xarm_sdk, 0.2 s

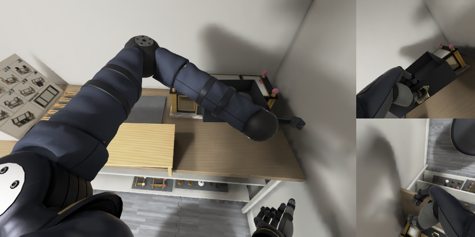R 399 -139 175, 99 -16 3, 0 -14 -99, 30, tips 15 24 124, 24 69 125, 6 69 125, -10 40 66, -21 39 59. L 574 98 273, 36 20 -91, -80 -44 -42, 0, tips 15 -37 124, 25 -53 125, 7 -52 126, -10 -43 56, -22 -42 51. Base. Head 34 46. Camera 118 44 671, 58 38 -72, 55 -83 0
right.set_servo_cartesian([398.8, -139.4, 174.8, -88.5, -7.8, -99.2])
right.set_gripper_position(265)
right.move_thumb(15.0, 24.0, 124.2)
right.move_index(23.5, 68.9, 125.0)
right.move_middle(6.2, 69.1, 125.3)
right.move_ring(-9.7, 40.0, 65.6)
right.move_little(-21.3, 38.7, 59.3)
left.set_servo_cartesian([573.5, 98.4, 272.7, -155.3, 0.1, -61.0])
left.set_gripper_position(3)
left.move_thumb(15.4, -37.1, 123.8)
left.move_index(24.9, -53.2, 125.1)
left.move_middle(6.5, -51.6, 125.9)
left.move_ring(-10.3, -43.2, 55.9)
left.move_little(-21.9, -41.7, 50.9)
base.move(0.0, 0.0, 0.0)
head.move(33.5, 46.1)

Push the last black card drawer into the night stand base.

right.set_servo_cartesian([398.5, -139.2, 175.3, -88.5, -7.8, -99.2])
right.set_gripper_position(266)
right.move_thumb(15.4, 24.0, 124.1)
right.move_middle(6.1, 68.7, 125.5)
right.move_ring(-9.7, 40.0, 65.8)
right.move_little(-21.1, 38.7, 59.3)
left.set_servo_cartesian([575.5, 99.6, 242.7, -154.3, 0.2, -61.0])
left.set_gripper_position(0)
left.move_thumb(17.3, -66.0, 109.9)
left.move_index(20.9, -42.2, 121.1)
left.move_middle(3.9, -30.7, 111.9)
left.move_ring(-10.6, -42.8, 55.4)
left.move_little(-21.2, -40.8, 51.7)
head.move(33.4, 46.1)
